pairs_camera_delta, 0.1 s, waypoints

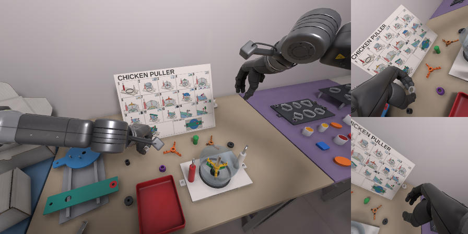R 223 -80 487, 0 72 70, -10 -69 71, 24, tips 15 27 125, 24 67 125, 6 66 126, -10 40 66, -21 39 59. L -109 111 535, 0 71 70, -20 69 -70, 15, tips 15 -31 124, 23 -62 125, 6 -60 125, -10 -42 56, -22 -42 51. Base. Camera 548, 0 -75 -66

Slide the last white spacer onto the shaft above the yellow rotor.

R: position x=+0 y=+1 z=+0 rotation rx=+0.2 ry=+0.4 rz=+0.3 grip=-1 thumb thumb_x=+0 thumb_y=+1 thumb_z=-1 index index_x=+0 index_y=+0 index_z=+0 middle middle_x=+0 middle_y=+0 middle_z=+0 little little_x=-1 little_y=+0 little_z=-1 | L: position x=+120 y=-2 z=-28 rotation rx=-0.6 ry=+27.9 rz=+24.0 grip=-15 thumb thumb_x=+1 thumb_y=-9 thumb_z=-3 index index_x=-1 index_y=+5 index_z=-1 middle middle_x=+0 middle_y=+4 middle_z=-2 ring ring_x=+1 ring_y=+0 ring_z=+0 little little_x=+1 little_y=+1 little_z=+1 | base forward=-1 left=+0 turn_left=+0.0
